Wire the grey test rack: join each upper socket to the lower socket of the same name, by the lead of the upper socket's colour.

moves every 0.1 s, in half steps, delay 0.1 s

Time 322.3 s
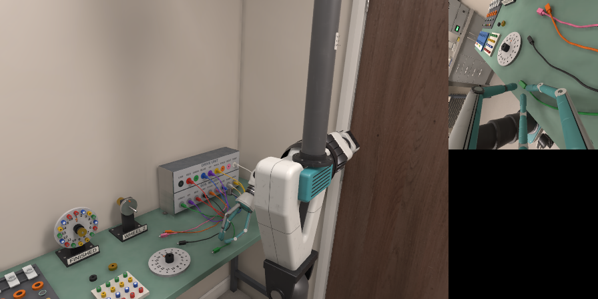C518 R502672500446567449548574546019t500478699i511507700m489506699e621583534

R487516485e485504509
R484524482e481512509
R484526482
R487526481
R490522484
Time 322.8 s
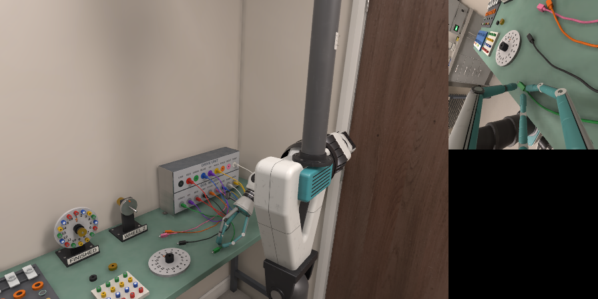C518 R500676497446567449548574546019t500478699i511507700m489506699e618585535

R490516489
R492510490
hold
hold
Ri500502500m499502501
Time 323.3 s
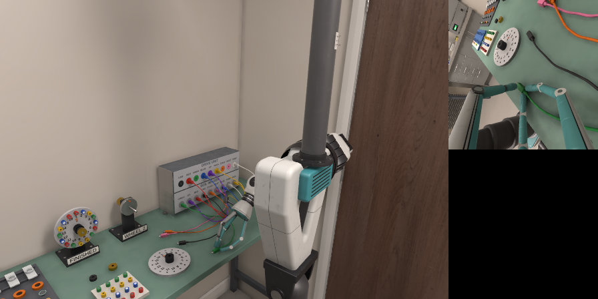C518 R498678496446567449548574546018t500478699i511505699m489505699e616588536

Ri501503501m499503501
Ri501504501m498504502
Ri501506501m498505502
Ri491499499m508498500
Ri490498499m510498499
Ri490498499m511497499
Ri489497498m513496496
Ri487496496m516496494
